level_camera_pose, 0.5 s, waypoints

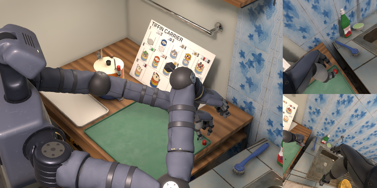R 193 940 1049, 0 100 0, 88 0 47, 96, tips 15 -12 123, 21 106 124, 4 106 125, -13 107 122, -28 104 102. L 249 1276 1310, 13 98 -12, -86 5 -51, 11, tips 15 -28 125, 15 -65 126, 6 -44 74, -10 -40 66, -22 -39 60. Base. Camera 1332, -1 63 78, 100 1 0
R548735512500600500588500547096t500500500i500500500m500500500r500500500l500500500 L562819578513598488414505449011t500500500i500500500m500500500r500500500l500500500 B500500500

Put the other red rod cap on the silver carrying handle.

L562827578514598488414506449011t500500499m499500500r500500501
